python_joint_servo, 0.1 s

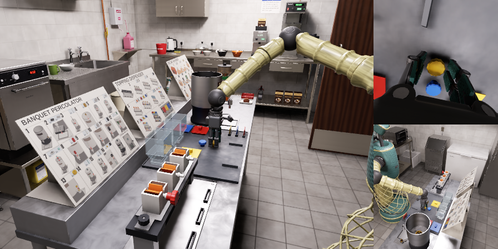R joints 118 47 36 100 -74 -56 -135, 745 -356 38, 0 0 -100, 8 100 0, 52. Torso joints 616. Base. Camera 642 829 614, 19 -91 -38, -98 -21 0
arm.servo_j([2.059, 0.812, 0.626, 1.751, -1.294, -0.970, -2.364])
arm.gripper.move(0.052)
torso.move(0.616)
base.move(0.000, 0.000, 0.000)

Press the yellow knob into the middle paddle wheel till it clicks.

arm.servo_j([2.058, 0.812, 0.626, 1.750, -1.293, -0.972, -2.366])
arm.gripper.move(0.027)
